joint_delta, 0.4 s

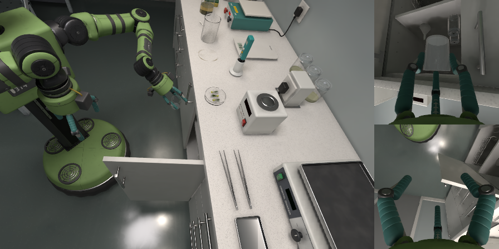R joints 119 14 -90 90 -61 97 -102, 413 3 1020, 0 0 -100, 0 100 0, 102. L joints 18 81 -31 131 30 -74 109, 477 402 822, 66 31 -69, -68 63 -37, 54. Torso joints 596. Camera 798 -64 1514, -26 48 -84, 76 63 12

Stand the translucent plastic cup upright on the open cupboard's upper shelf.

R497501498504498496502501 L495498499498494502502498 T459
